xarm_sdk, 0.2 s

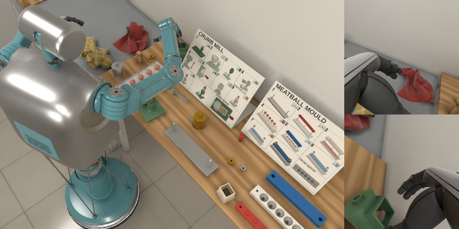R 695 -176 1010, 22 -36 -91, 86 52 0, 66, tips 15 6 125, 23 88 125, 7 88 125. L 437 269 1085, 30 -73 -61, -93 -37 -2, 96, tips 15 12 123, 24 -105 124, 6 -106 125. Base. Camera -436 -715 2150, 50 25 -83, 47 -88 1
right.set_servo_cartesian([695.2, -176.1, 1010.4, -179.8, 25.0, 121.2])
right.set_gripper_position(588)
right.move_thumb(15.2, 6.4, 124.5)
right.move_index(23.4, 87.8, 125.5)
right.move_middle(6.7, 87.8, 125.4)
left.set_servo_cartesian([437.1, 268.6, 1084.8, -177.7, -52.0, -70.1])
left.set_gripper_position(850)
left.move_thumb(15.1, 12.1, 123.1)
left.move_index(24.1, -105.4, 124.4)
left.move_middle(6.0, -106.2, 125.3)
base.move(0.0, 0.0, 0.0)

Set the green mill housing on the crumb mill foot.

right.set_servo_cartesian([695.6, -176.7, 1008.2, -179.9, 25.0, 121.1])
right.move_thumb(15.3, 6.1, 124.5)
right.move_index(23.5, 87.9, 125.5)
right.move_middle(6.5, 88.2, 125.4)
left.set_servo_cartesian([437.2, 268.6, 1084.8, -177.7, -52.0, -70.1])
left.move_thumb(15.1, 11.9, 123.1)
left.move_index(23.7, -105.5, 124.3)
base.move(-0.2, -0.1, 0.0)
